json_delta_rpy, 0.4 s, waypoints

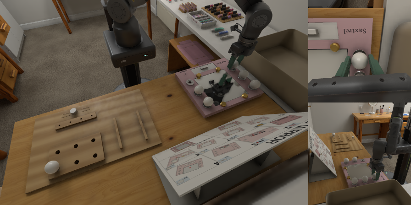R 451 440 63, 0 0 -100, -9 100 0, 44. Base. Camera 858 -136 553, -56 19 -81, 36 93 -3

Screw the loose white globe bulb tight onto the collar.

{"arm": {"position": {"x": -0.3, "y": -0.1, "z": 0.0}, "rotation": {"roll": 0.0, "pitch": 0.1, "yaw": 55.1}}}
